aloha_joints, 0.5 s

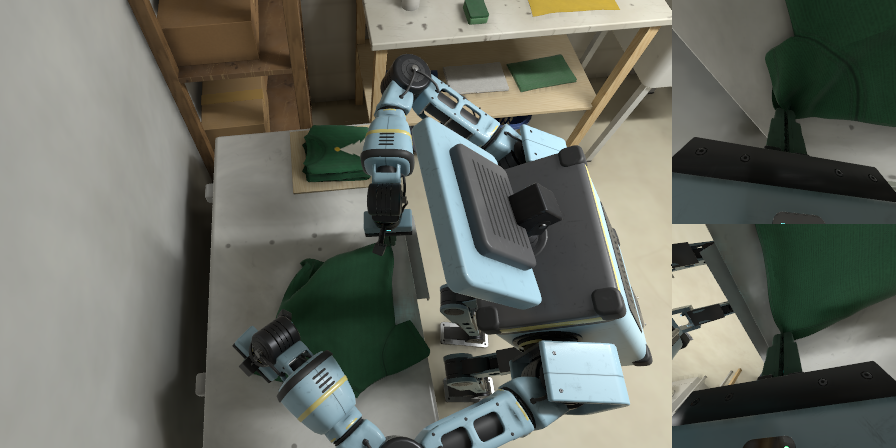R joints 149 32 -102 122 -64 82 -5, 377 -106 892, -13 -2 -99, 99 1 -13, 3. L joints 126 32 -84 79 70 -82 100, 699 211 881, 42 5 -91, -73 61 -30, 2. Torso joints 287. Base. Camera 467 416 1940, 4 -47 -88, -100 -4 -3
[2.201, 0.558, -1.466, 1.375, 1.221, -1.429, 1.741, 0.02, 2.605, 0.556, -1.783, 2.130, -1.114, 1.436, -0.094, 0.02, 0.287, 0.000, 0.000, 0.000]

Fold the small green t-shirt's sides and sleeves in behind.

[2.197, 0.557, -1.465, 1.372, 1.227, -1.433, 1.739, 0.02, 2.600, 0.544, -1.781, 2.125, -1.102, 1.433, -0.076, 0.03, 0.287, 0.000, 0.000, 0.000]
